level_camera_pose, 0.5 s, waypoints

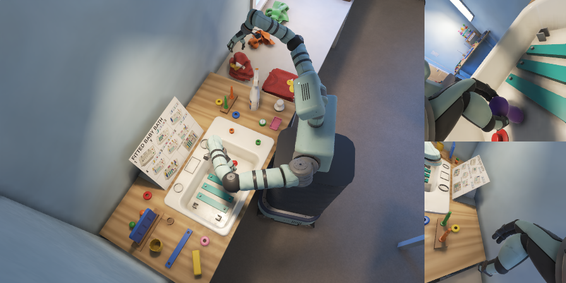R 46 1204 1214, 0 100 0, -98 0 -19, 50, tips 12 8 105, 18 71 106, 3 71 105. L -28 1525 633, 1 100 1, -78 0 62, 34, tips 11 -16 104, 18 -63 105, 3 -62 105. Base. Camera 1597, -7 88 47, 100 8 0
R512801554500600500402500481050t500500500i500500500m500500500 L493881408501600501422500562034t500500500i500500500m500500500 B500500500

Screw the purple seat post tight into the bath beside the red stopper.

Ri500501500 L493881408500600500519500598019t502479495i499514497m501507498 B500501500
